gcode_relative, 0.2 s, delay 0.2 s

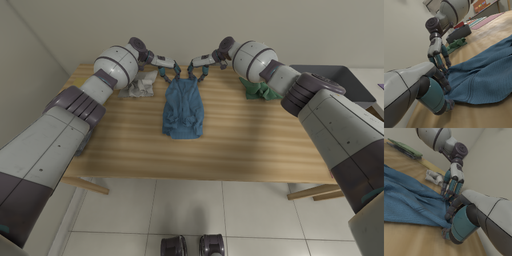R 934 -87 806, 8 21 -97, 32 92 23, 25, tips 21 34 153, 30 81 154, 6 78 154. L 934 53 806, 4 -22 -98, -17 96 -22, 25, tips 21 -35 153, 29 -82 155, 6 -79 155. Base. Head -5 57. Camera 202 -6 1386, 54 -4 -84, -8 -100 0

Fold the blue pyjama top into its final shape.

T1 G91 G1 X0.0 Y0.0 Z0.0 A0.0 B0.0 C0.0 S14.0
T1 M100 (thumb) 0.1 1.6 0.0
T1 M100 (index) 0.0 -3.5 0.0
T1 M100 (middle) 0.0 -3.1 0.1
T2 G91 G1 X0.0 Y0.0 Z0.0 A0.0 B0.0 C0.0 S11.4
T2 M100 (thumb) 0.1 -2.2 0.0
T2 M100 (index) 0.0 2.8 0.2
T2 M100 (middle) 0.0 3.0 0.1
